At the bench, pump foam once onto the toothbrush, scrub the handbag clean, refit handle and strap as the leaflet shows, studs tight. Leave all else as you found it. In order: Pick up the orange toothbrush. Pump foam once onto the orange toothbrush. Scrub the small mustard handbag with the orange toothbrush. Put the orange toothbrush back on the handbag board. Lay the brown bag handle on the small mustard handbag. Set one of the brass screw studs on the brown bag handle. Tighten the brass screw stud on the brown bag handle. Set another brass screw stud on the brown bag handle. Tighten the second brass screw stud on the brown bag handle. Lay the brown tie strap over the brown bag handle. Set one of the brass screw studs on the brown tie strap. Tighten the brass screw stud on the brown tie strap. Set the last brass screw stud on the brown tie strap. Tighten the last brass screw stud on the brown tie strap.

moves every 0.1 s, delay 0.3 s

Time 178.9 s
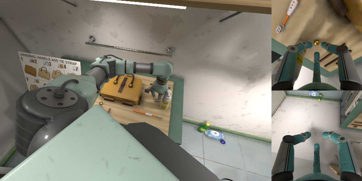C553 R633569264530579554423487563037t500473647i523513646m477513646e633557174 L536659354499600500416499554029t500523647i519489646m480489647e465594350 E542553

hold
hold
hold
L498499500
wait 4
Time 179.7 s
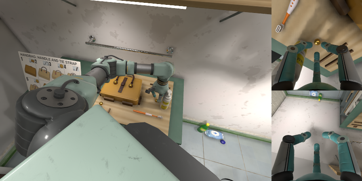C553 R633569264530579554423487563037t500473647i523513646m477513646e633557174 L536660354499600500416500554029t500523647i519489646m480489647e466594349 E542553

L498505500
L497512501500501499500
L497517501
L497518501
L498516500
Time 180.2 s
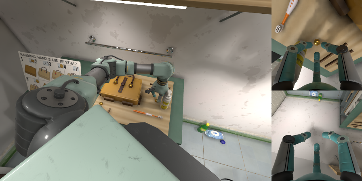C553 R633569264530579554423487563037t500473647i523513646m477513646e633557174 L536660354499600500416499554029t500523647i519489646m480489647e466594349 E542553

L499514499
L499509499
hold
hold
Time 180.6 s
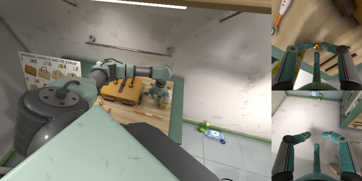C553 R633569264530579554423487563037t500473647i523513646m477513646e633557174 L536666354500600500416500555029t500523647i519489646m480489647e466597348 E542553

hold
Lt500495500i497502501m504502500
Lt500494500i496502501m505503500
Lt500494500i496503500m505503500
Lt500494499i494503499m505503499
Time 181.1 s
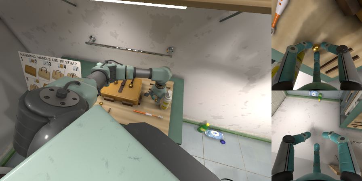C553 R633569264530579554423487563037t500473647i523513646m477513646e633557174 L536668354500600500416500554028t500522647i519489647m481489647e466599347 E542553

Lt500498499i494503499m501500499
Lt500496498i494503497m505503497
Lt500493497i491505495m510505495
Lt500494497m509505496
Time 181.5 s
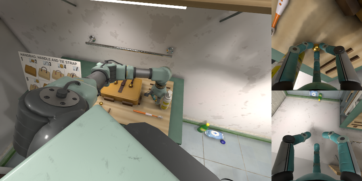C553 R633569264530579554423487563037t500473647i523513646m477513646e633557174 L536668354500600500416500554020t500516647i517491648m484491647e466599347 E542553

Lt500495498i494503497m508504497
hold
L499497499
L499488500500499500500
